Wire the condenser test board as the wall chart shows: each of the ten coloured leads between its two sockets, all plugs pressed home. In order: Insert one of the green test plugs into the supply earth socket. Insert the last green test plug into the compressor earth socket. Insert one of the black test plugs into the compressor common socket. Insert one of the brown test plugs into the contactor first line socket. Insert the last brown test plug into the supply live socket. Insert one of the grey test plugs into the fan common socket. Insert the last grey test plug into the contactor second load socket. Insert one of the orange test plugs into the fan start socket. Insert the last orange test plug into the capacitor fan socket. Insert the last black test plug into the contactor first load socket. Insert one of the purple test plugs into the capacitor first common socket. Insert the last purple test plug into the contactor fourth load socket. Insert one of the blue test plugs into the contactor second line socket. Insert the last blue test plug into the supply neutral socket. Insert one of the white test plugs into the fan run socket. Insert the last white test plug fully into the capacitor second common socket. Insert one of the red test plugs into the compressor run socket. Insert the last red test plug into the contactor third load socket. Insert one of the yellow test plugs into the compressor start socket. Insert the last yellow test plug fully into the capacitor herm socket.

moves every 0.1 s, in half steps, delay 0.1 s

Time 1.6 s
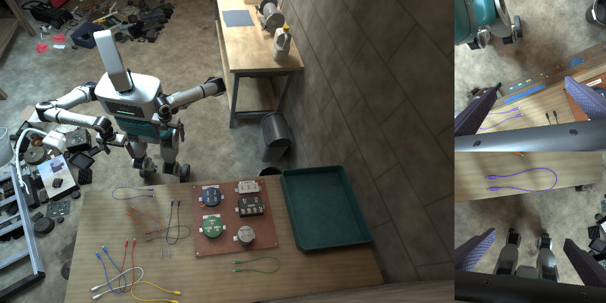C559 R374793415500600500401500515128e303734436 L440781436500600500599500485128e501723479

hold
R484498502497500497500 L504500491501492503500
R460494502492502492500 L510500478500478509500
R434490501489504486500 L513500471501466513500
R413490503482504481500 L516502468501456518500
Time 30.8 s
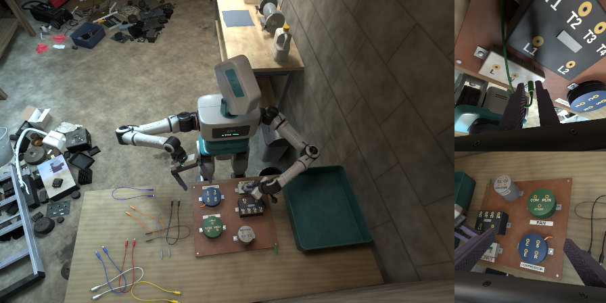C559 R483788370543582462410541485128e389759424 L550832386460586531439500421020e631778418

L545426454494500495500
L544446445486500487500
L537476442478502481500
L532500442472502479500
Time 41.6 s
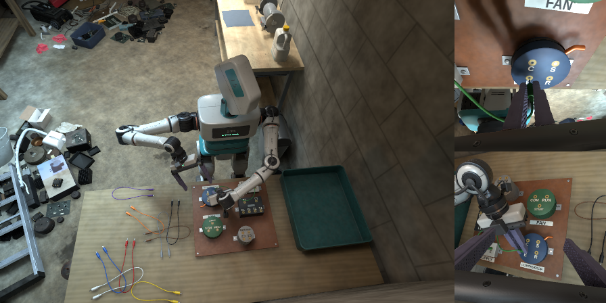C559 R483788370543582462410541485128e389759424 L504834381479584551407500463011e574773396

L500510500
L500512500
L500514500
L500514500
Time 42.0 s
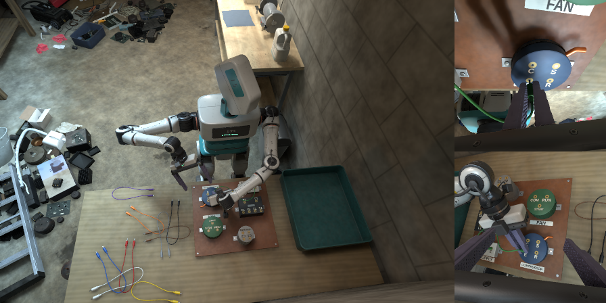C559 R483788370543582462410541485128e389759424 L504836381479584550407499462011e574774396

L500516500
L501516498
L501518498
L501522498
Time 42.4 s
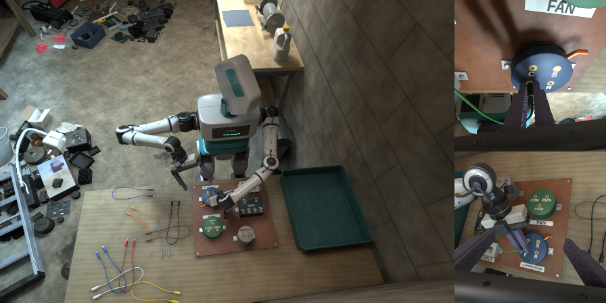C559 R483788371543582462410541485128e389759424 L504837381479583551407499463011e573775397

L502526496
L502526496
L501502498500500500500
L500502500498500499500
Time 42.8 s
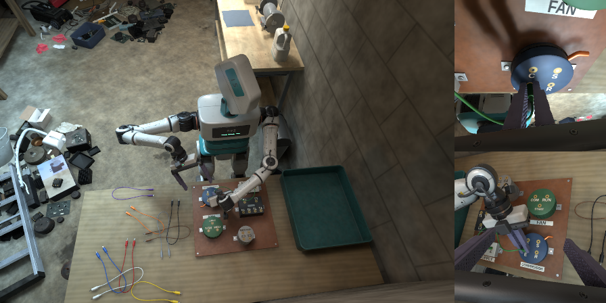C559 R483788371543582462410541485128e389759424 L504838381479583552407500463011e573775397

hold
hold
hold
hold
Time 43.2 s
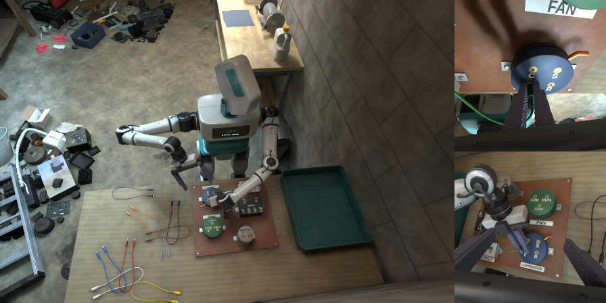C559 R483788370543582462410541485128e389759424 L504838381479583551407500463011e573775397

R500500500500500500460 L500502500500500500510
R500500500500500500460 L500502500500500500509
R500500500500500500460
hold
R500502500500500500460
R500502500500500500460 L502502501
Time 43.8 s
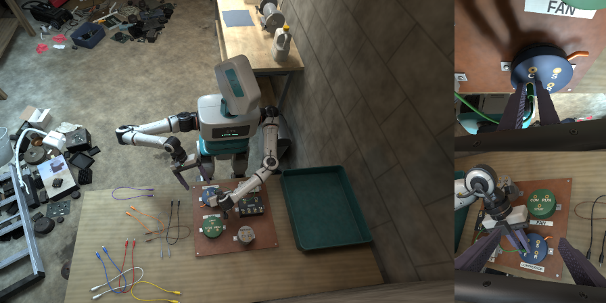C559 R483788370543582462410541485096e389759424 L504838381479583551407499463020e573775397

R500500500500500500460
R500500500500500500460
R500500500500500500460
R500500500500500500474
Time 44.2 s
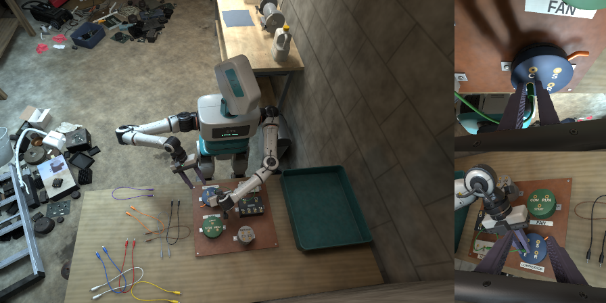C559 R483788370543582462410541485041e389759424 L504838381479583551407499463020e574775397

hold
hold
hold
R487502494505500502500 L504486491
R469504486515498505500 L510464478
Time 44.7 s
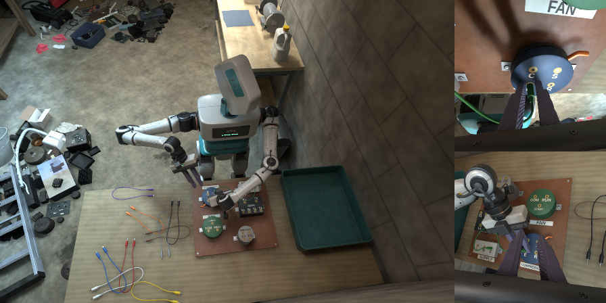C559 R482788370543582462410541485026e389759424 L504838381479583551407500463020e573775396

R458510481525496509500 L514440464
R453512479530496511500 L519424454
R452514481534494513500 L526418452498500499500
R451518482533494515500 L531418459497500501500
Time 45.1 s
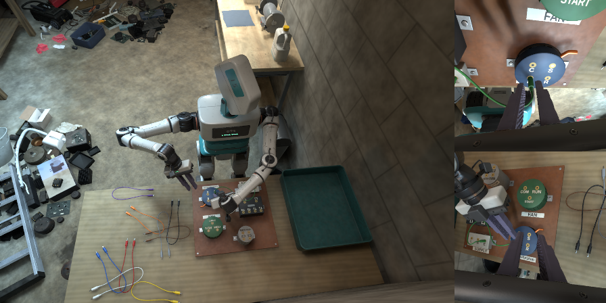C559 R474790367539589477408538490026e390758421 L507826373479583551407500463020e569769397

R455518484529496513500 L543434478494498504500
R460518487526496511500 L554458498490498509500
R466520487526496511500 L564470509489498510500
R464526488527496512500 L573472517486498511500
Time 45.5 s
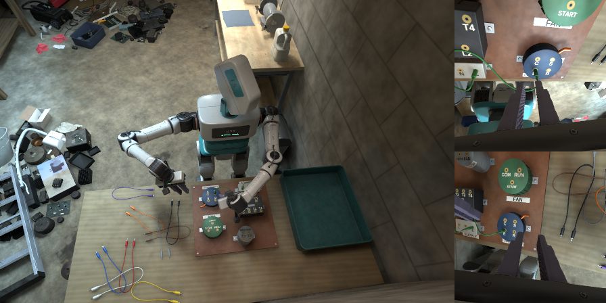C559 R463794363530595504405530494026e396757411 L518811368475586545408493462020e585760397

R457534488529496513500e526496466 L583476526482496512500
R458546490532496516500e533496460 L587478530479496513500
R466552493532494516500 L589478531479498513500
R472562494533496515500 L590480529478498510500
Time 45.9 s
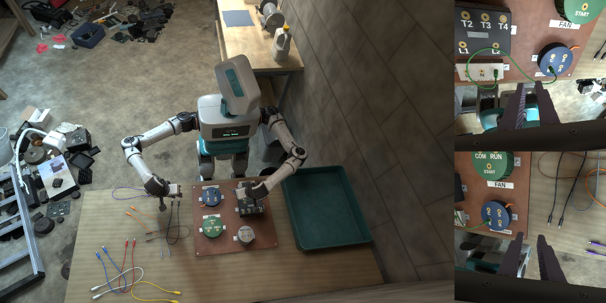C559 R454803360520594528402521497026e403757402 L536805374466589531410479462020e616759406

R478570495533496515500 L590480529476498509500
R484578497532496516500e551516455 L589480531475500506500
R489584500531496518500e561518451 L592480530473500506500
R494592499528496517500e566532451 L592478530473500506500
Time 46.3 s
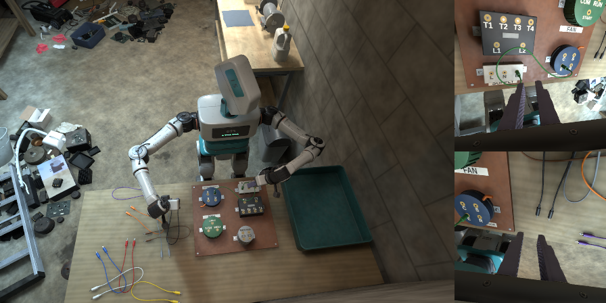C559 R450816360510586550401513498026e412761394 L554801380461591515412467465020e634759420

R496596498524496515500e568544456 L592478530472498503500
R498584499517498512500 L590480529471498500500
R500568500509498509500 L591480532472500499500
R500540500 L591478532473498497500
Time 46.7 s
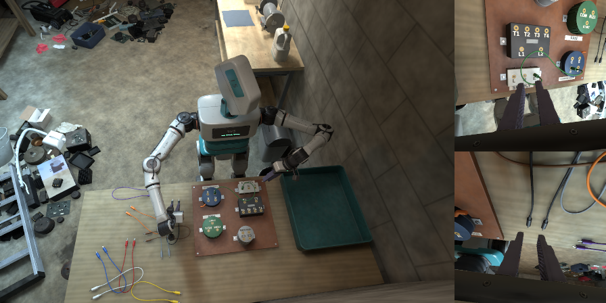C559 R449836360500575566400502497026e426770385 L574797387458590493414458472020e650761444

R500514500499500502500 L592480530472498494500
R498500499 L594480531472498494500
L594478531473496492500
L594478531474496490500
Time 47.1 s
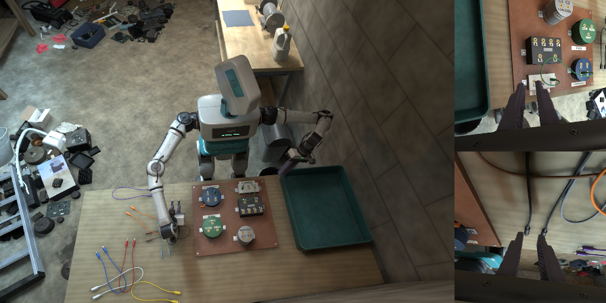C559 R449841360498574567400500497026e429773384 L598791395462587469413455482020e656765479

L594480531474496489500
L580484527478496490500
L563490521486496492500
L535494511494498495500
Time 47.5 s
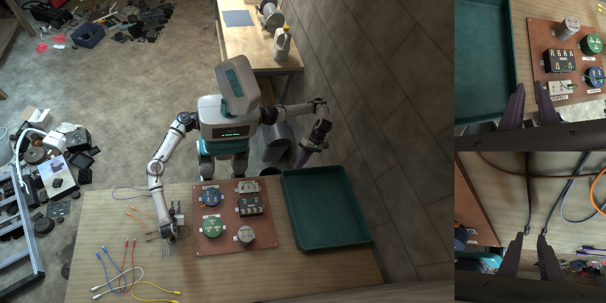C559 R449841360498574567400500497026e429773384 L615787400468583453410458487020e653767496

L512498503
hold
hold
R503506512
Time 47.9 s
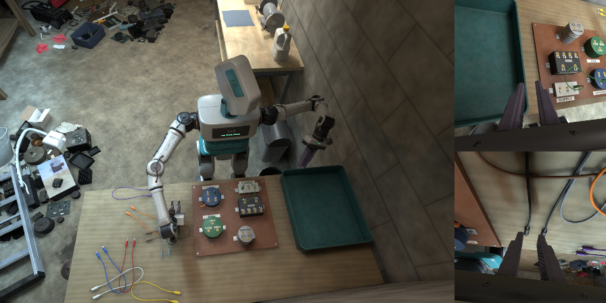C559 R449841359498574567400500497026e429772384 L619787402471582451409460488020e651768500

R506514527
R507524534500502500500
R506530536500504500500
R506530527
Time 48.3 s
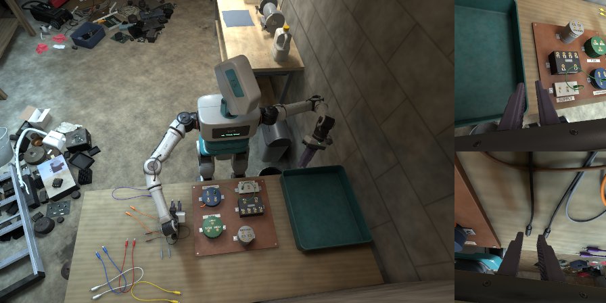C559 R450845365498574567400500497026e423774387 L619787402471582451409460487020e651767500

R503526512
R502518505
R501512503
hold
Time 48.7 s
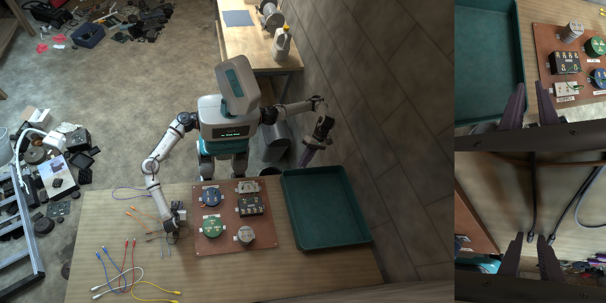C559 R451850368499574567400500498026e422775388 L619787402471582451409460487020e651767500

hold
R500504500500500500474
hold
hold
hold
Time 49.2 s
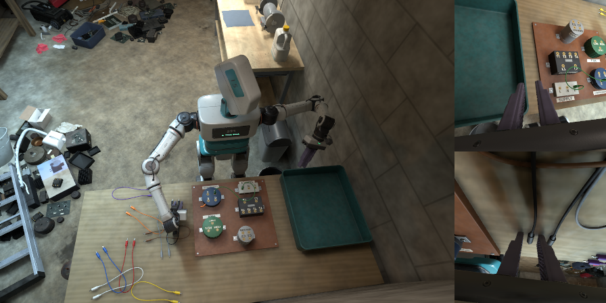C559 R451850368499574567400500498012e422776388 L619787402471582451409460487020e651767500

hold
hold
R498488499500502500500
R498462499499504497500
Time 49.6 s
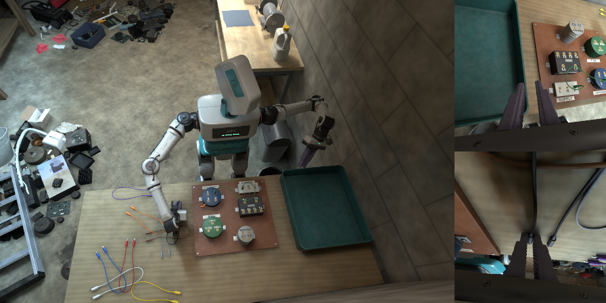C559 R451850368499574567400500498011e422776388 L619787402471582451409460487020e651767500

R500434500496510489500
R497420501494516480500 L500500500
R493416501493522473500e437464544
R490420502493524471500
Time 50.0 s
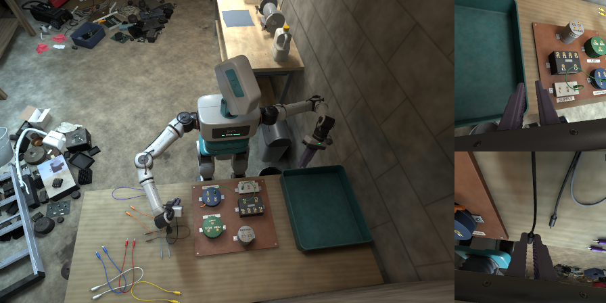C559 R450833368517577562401514510011e410768395 L619787402471582451409460487020e651767500

R488424503494526473500 Le501510498
R482426501498528475500
R478426501499528473500
R475428502499528473500
